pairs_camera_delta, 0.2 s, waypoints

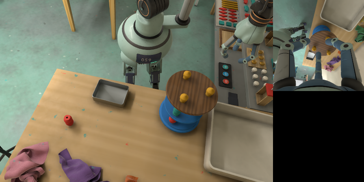R 356 -133 735, -6 52 85, -39 77 -50, 48, tips 0 -35 147, 26 15 147, -26 15 147. Base. Camera 962, 6 -52 -85

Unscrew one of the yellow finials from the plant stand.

position x=-9 y=+15 z=+1 rotation rx=-1.0 ry=+9.1 rz=+14.9 grip=-25 thumb thumb_x=+0 thumb_y=+7 thumb_z=-2 index index_x=-7 index_y=-4 index_z=-3 middle middle_x=+7 middle_y=-4 middle_z=-3
